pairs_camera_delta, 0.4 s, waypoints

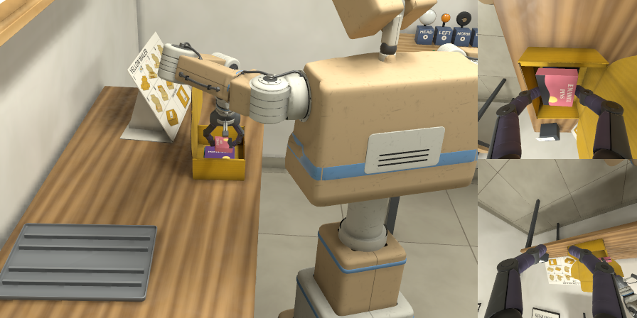R 431 -126 1975, -55 47 69, -58 38 -72, 36, tips 0 -26 146, 0 26 147. L -48 -51 1979, -6 64 77, -100 0 -8, 50, tips 0 34 146, 0 -33 146. Base. Camera 1048, 3 -87 -49

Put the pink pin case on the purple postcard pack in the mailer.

R: position x=+1 y=+0 z=+0 grip=+1 thumb thumb_x=+0 thumb_y=+0 thumb_z=+0 index index_x=+0 index_y=+0 index_z=+0 | L: position x=-12 y=-30 z=+90 rotation rx=+1.3 ry=+3.6 rz=+1.8 grip=-15 thumb thumb_x=+0 thumb_y=-11 thumb_z=-2 index index_x=+0 index_y=+17 index_z=-3 | base forward=+0 left=+0 turn_left=+0.0
